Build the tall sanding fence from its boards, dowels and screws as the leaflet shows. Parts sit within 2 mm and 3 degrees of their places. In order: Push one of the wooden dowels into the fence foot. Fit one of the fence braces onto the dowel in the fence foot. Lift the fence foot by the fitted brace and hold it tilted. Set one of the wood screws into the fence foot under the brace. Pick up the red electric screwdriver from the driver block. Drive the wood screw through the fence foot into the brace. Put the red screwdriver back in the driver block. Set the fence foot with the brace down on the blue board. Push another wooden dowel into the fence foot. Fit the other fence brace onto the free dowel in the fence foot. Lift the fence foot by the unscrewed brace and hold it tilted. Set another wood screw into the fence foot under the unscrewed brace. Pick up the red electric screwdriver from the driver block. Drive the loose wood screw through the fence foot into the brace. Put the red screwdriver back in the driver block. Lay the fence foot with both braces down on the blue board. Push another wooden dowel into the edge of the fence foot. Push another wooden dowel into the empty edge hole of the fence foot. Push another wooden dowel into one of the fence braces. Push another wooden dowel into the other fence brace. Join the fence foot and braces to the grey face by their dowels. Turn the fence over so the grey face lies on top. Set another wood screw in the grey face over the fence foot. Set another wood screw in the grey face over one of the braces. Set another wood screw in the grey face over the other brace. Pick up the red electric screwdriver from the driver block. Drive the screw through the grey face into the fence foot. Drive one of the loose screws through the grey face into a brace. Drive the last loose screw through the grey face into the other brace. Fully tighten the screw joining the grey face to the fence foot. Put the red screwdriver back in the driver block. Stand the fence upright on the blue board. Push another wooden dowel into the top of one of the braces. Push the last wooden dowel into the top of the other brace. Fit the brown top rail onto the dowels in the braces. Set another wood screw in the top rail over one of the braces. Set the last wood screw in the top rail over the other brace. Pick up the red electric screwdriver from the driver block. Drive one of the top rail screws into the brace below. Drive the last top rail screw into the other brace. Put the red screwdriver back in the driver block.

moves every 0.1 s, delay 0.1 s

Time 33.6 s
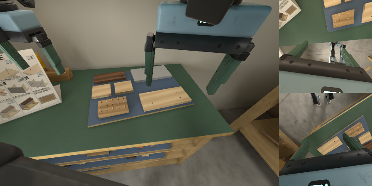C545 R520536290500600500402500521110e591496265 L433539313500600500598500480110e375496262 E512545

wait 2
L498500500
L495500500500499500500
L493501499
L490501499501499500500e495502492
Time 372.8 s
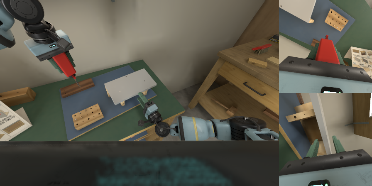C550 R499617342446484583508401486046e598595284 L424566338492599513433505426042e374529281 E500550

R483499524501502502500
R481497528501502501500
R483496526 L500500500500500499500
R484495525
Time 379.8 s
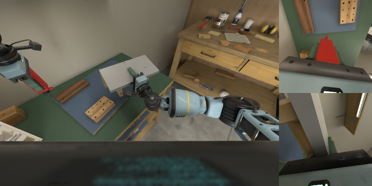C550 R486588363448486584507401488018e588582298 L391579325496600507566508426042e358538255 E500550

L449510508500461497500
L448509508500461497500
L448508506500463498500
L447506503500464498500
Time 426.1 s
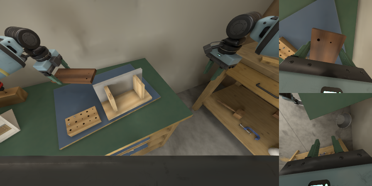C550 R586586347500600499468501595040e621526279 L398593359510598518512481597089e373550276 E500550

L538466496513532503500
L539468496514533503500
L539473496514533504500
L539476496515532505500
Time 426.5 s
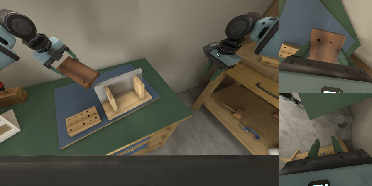C550 R586586347500600499468501595040e621526280 L414577357518594530557465574089e372547275 E500550

L539481496516531507500e501496502
L538483496517531508500e502496503
L538485496517530509500e503498504
L539484496518529509500e505498506
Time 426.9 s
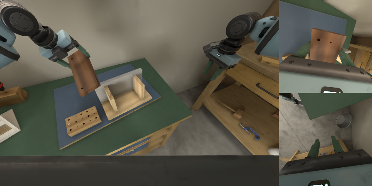C550 R586586347500600499468501595040e621526279 L431569356525587542587461530089e373546276 E500550

L539485495518529511500
L539485495519528512500
L538485495519527513500
L538485495520527513500
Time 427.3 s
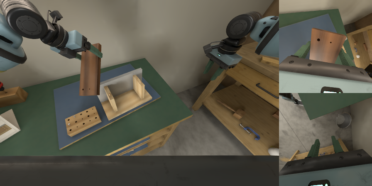C550 R586585347500600499468501595040e621526279 L448562354532578553595475480089e375545279 E500550

L538484495520526514500
R498498500500498501500 L538485495521524516500e513492512
R485483501501485503500 L538485495522523516500
R470467501502471506503 L538485495522523517500
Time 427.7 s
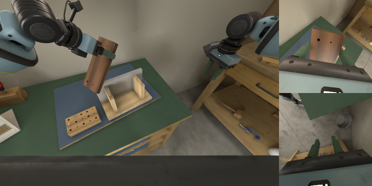C550 R586585347500600499467501594040e621526279 L464556352538568562581508442089e380543284 E500550

R462461501503465507500 L537488494522522518500
R461462502505464507500 L538491495523520518500
R462466502506463507500e487489508 L538495495524519519500
R462469501506463507500e486489508 L538498494524518520500
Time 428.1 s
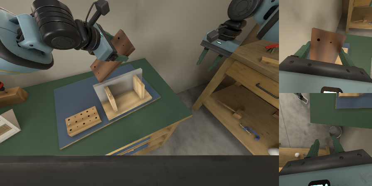C550 R571570348490599502428491569043e617522282 L481551351543556570551549429089e388541290 E500550

R461472501507464507500 L538502494524517520500e521493513
R461473502509464507504 L537506495525516521500
R462474502510464506500 L537509494525515522500
R462477502511464506500 L538513494525514522500
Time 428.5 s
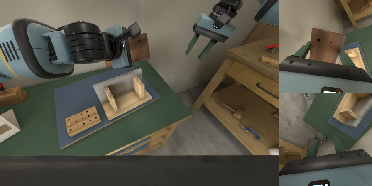C550 R554558349478597503405478519047e611518286 L497551349547543577513583446089e397539296 E500550

R462478502512465506500 L537514494526512522500
R462479502513465507503 L537515494526511522500
R462481501514465506500e483498509 L537515494526510523500e536496512
R462485502515466506500e483498509 L534513495525508522500e536494510
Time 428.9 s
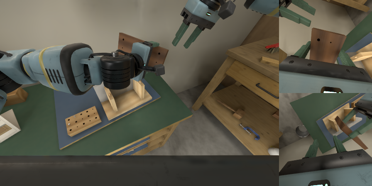C550 R538548350466594505412470464050e604518291 L514557346550529582475595481089e410539301 E500550

R462488502516467506500 L522508496516505514500e524496505
R465491502516469505500 L508502499506502505500e509498501
R476495501511480503500
L499501500
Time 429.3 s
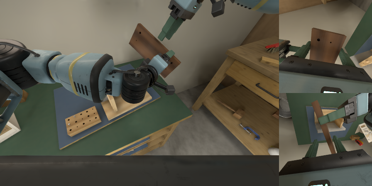C550 R522542351456589506443477421050e596518295 L524561345551520584454589507089e420538304 E500550

R500499500501499501500
hold
hold
hold
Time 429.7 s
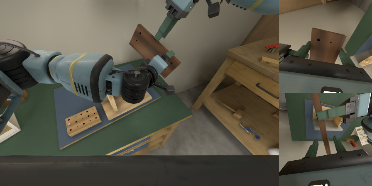C550 R519542351454589507449480416050e595519296 L524561345551520583455589506089e420538304 E500550

hold
hold
hold
R493514502500501499500
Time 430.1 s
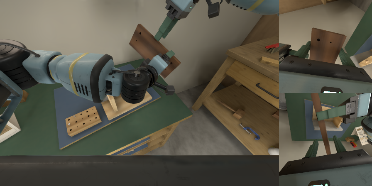C550 R519542351454589507449480417050e595519296 L524561345551520583455589506089e420538304 E500550

R487527504500503498500
R485531503499502498500
R487526502
R490520501
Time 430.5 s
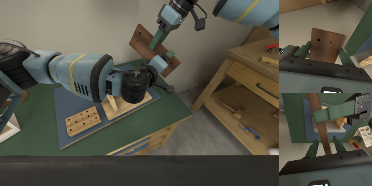C550 R515552352456590507446480418050e593522297 L524562345551520583455589506089e420538304 E500550

R494513501
R497506501
hold
hold
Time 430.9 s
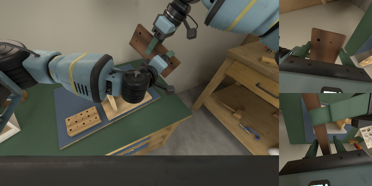C550 R512557353456590507446480418050e592525299 L524561345551520583455589506089e420538304 E500550

R500500500500500500460
R500500500500500500460
R500500499500500500460
R500499499500500500470
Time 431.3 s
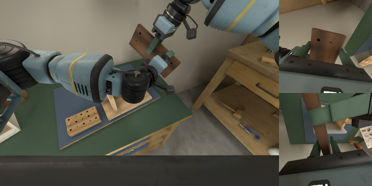C550 R512557353456590507446480418023e592525299 L524561345551520583455589506089e420538304 E500550

R500499500
hold
L500500500501500500500
hold
hold
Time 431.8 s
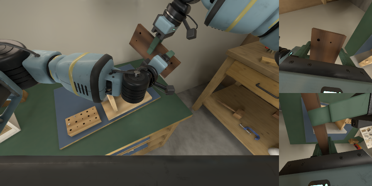C550 R512557353456590507446481418018e592525299 L524561345551520583455589507089e420538304 E500550

L500500500500500500521
hold
hold
hold
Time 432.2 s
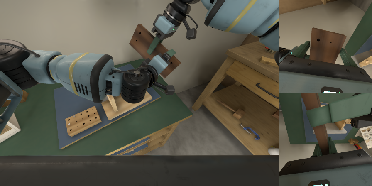C550 R512557353456590507446480418018e592525299 L524561345551520583455589506106e420538304 E500550

L498499496
L487496480
L474493466499500501500
L460499474493499505500e465485489
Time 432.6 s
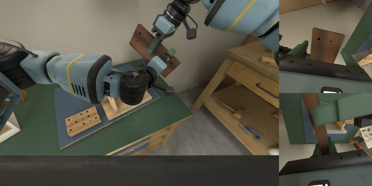C550 R512557353456590507446480418018e592525299 L522561342551520583455589507110e418538303 E500550

L451509491486499509500e456479483
L447516504482499511500e452478477
R499501500502499500500 L446519509481500512500
R493506498511495503500 L446517510480500513500
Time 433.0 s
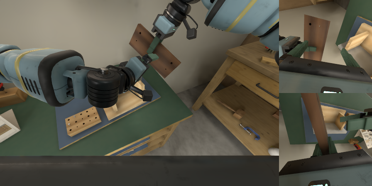C550 R512557352456590507446480418018e592525299 L503563335548539579445583491110e401530297 E500550

R487516495520490505500e520511494 L446518510480499513500
R484517494526488505500 L447516510480499512500
R484516493527488504500 L446516509480499512500
R484516493527489502500 L445516509480499513500
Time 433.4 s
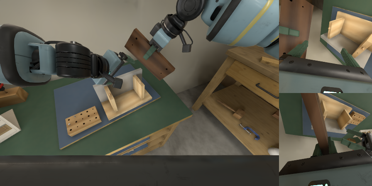C550 R507563351450583524458501409018e598529297 L479571340538568563432566470110e385523285 E500550

R484516493528490501500 L445516509480499513500
R484516493528491500500 L445516508480500513500
R484516493528492499500 L446515507480500512500
R484515493528493497500 L446515507480500512500e501500501
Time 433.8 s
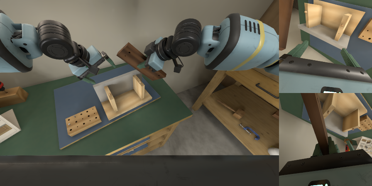C550 R500570348443567547472538412018e603536295 L456578343523589540422541453110e379522279 E500550

R484516493529494496500 L446515507480500513500
R485515493529495495500 L446513508481500513500
R485515493529497495500 L449511507482499512500
R486515493530499494500e485535503 L467507504489499508500
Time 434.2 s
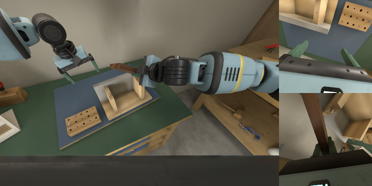C550 R493577345440546565483572433018e601547296 L432584346507599511417512446110e381523281 E500550

R485514493530500493500 L487503502496500504500
R485513492529501492500
R485514494528502492500
R481512504524503492500
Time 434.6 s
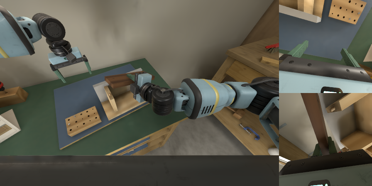C550 R486584341443521579493595470018e594562298 L424586347500600501417500445110e382524283 E500550

R478509513519504494500e469514506
R485504512511502497500e478505505
R494501506e493502502
hold
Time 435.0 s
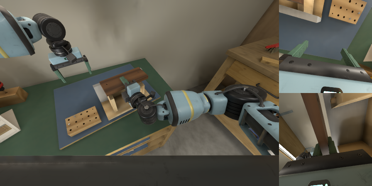C550 R479588344447503585501600497018e583570299 L424586347500600501417500445110e383524283 E500550

hold
hold
hold
R500500500
hold
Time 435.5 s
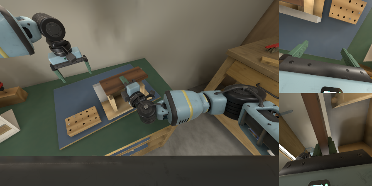C550 R478588345447503585501600498018e583570299 L424586347500600501417500445110e382523283 E500550

hold
R499504499502502500500
R497508499503504500500
R497509499502503500500
R497507499501502500500
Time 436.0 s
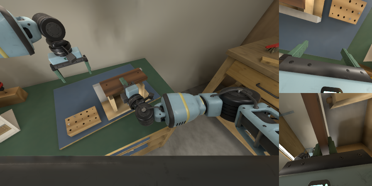C550 R478590344450500586501600500018e581572299 L424586347500600501417500445110e382524283 E500550

R499507501
R499507501
R499508501
R499510500
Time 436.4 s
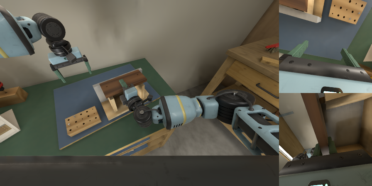C550 R477593345451500587501600500018e579575298 L424586347500600501417500445110e382523283 E500550

R501511500
R502513500e498504498
R501513500
hold
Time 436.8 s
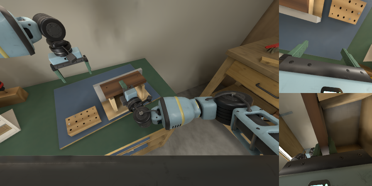C550 R477595345451500587501600501018e578576298 L424586348500600501417500445110e382524283 E500550

hold
hold
R502515500
R502519500
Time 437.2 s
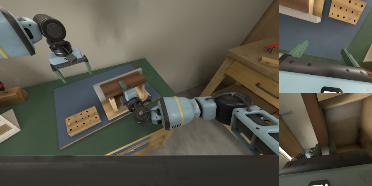C550 R477595345451500587501600501018e578576298 L424586348500600501417500445110e382524283 E500550

hold
hold
R502517500
hold
hold
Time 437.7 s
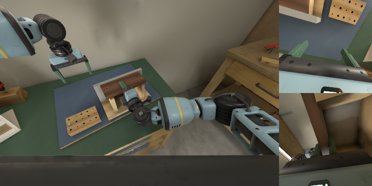C550 R477596346451500587501600500018e578576298 L424586348500600501417500445110e382524284 E500550

R502509500 L496512482500488500480e487501488
R502502500500500500522 L492524462500476499460e475505477
R502501500 L489528453500471499460e471507471
R503497497502500500500 L490526453500471499460e473508470
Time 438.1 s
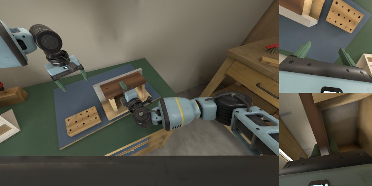C550 R477597345451501587501600499032e578576297 L422592336500600501431500427086e377524277 E500550

R511497480 L491526453500472499460
R522501463e521505492 L491530454500472499460
R534502465e531502490 L493535461500476500472
R541501479e538497488 L495536471500482500500
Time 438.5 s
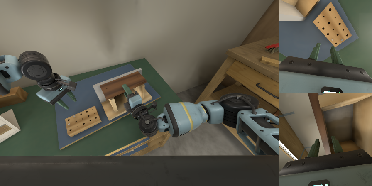C550 R484596335450500587501600501040e583577296 L418605317500600501467501406028e366530265 E500550

R547500498e544491485 L497526484499490500500
R551501512e548485482 L499511495
R552500518e547481480 L500502500
R552501518e544481477
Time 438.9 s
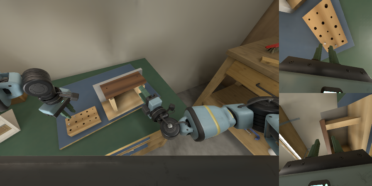C550 R504596335451500587501600501040e602574290 L416613311500600501479500402022e363534261 E500550

R552501518e541482475 L500501500
R552500519e538483473
R553501519e534484472
R552500519e530485471
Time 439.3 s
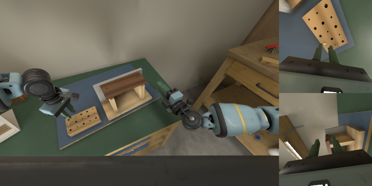C550 R527596342451500587501600501040e620565279 L417613311500600500479500402022e363534261 E500550

R552500518e526487471
R552500518e522488473
R552501518e518490475
R549500517e514492479
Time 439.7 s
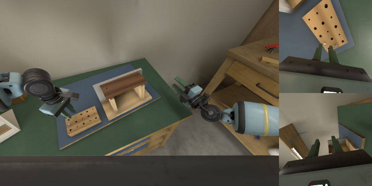C550 R549596350451500587501600501040e632560267 L417614311500600500479500402022e363534261 E500550

R531500511
R512500505
hold
hold
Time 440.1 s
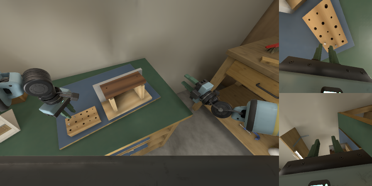C550 R560596354451500587501600501040e636557261 L417613311500600500479500402022e363534261 E500550

hold
hold
hold
L501505501
L502509501500500499500
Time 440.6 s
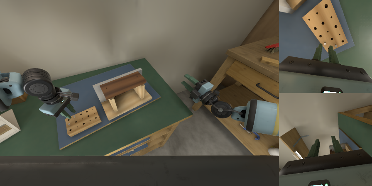C550 R560596354451500587501600501040e636557261 L417614311500600500479500402022e363534261 E500550

R500501500 L502511501
L501511501
L501510501
L500509500
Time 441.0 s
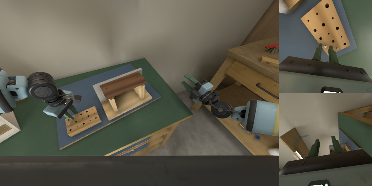C550 R560596354451500587501600501040e636557261 L417618312501600500479500402022e364536263 E500550

L500506499
L500502500
L500500500
L500500500500501500497
hold
